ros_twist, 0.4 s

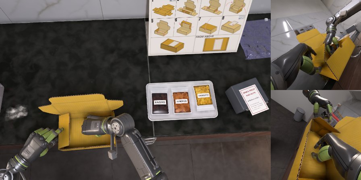R 541 5 870, 1 14 -99, 1 99 14, 6, tips 15 31 124, 15 62 125, 6 43 74, -10 40 66, -21 39 59. L 511 123 927, 61 -46 -64, -51 38 -77, 31, tips 15 -15 125, 14 -79 126, 6 -43 74, -10 -40 66, -21 -39 60. Base. Camera 404 -177 1842, 33 2 -94, 9 -100 1

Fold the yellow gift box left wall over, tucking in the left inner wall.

right_twist: {linear: {x: 0.001, y: -0.001, z: -0.001}, angular: {x: 0.00, y: 0.00, z: 0.00}}
right_gripper: {position: 0.012}
right_thumb: {thumb_x: 0.000, thumb_y: 0.000, thumb_z: 0.000}
right_index: {index_x: 0.000, index_y: 0.000, index_z: 0.000}
right_middle: {middle_x: 0.000, middle_y: 0.000, middle_z: 0.000}
right_ring: {ring_x: 0.000, ring_y: 0.000, ring_z: 0.000}
right_little: {little_x: 0.000, little_y: 0.000, little_z: 0.000}
left_twist: {linear: {x: 0.015, y: -0.019, z: -0.007}, angular: {x: 0.34, y: 0.34, z: -0.53}}
left_gripper: {position: 0.031}
left_thumb: {thumb_x: 0.000, thumb_y: 0.000, thumb_z: 0.000}
left_index: {index_x: 0.001, index_y: -0.003, index_z: 0.000}
left_middle: {middle_x: 0.000, middle_y: 0.000, middle_z: 0.000}
left_ring: {ring_x: 0.000, ring_y: 0.000, ring_z: 0.000}
left_little: {little_x: 0.000, little_y: 0.000, little_z: 0.000}
cmd_vel: {linear: {x: 0.000, y: 0.000}, angular: {z: 0.000}}
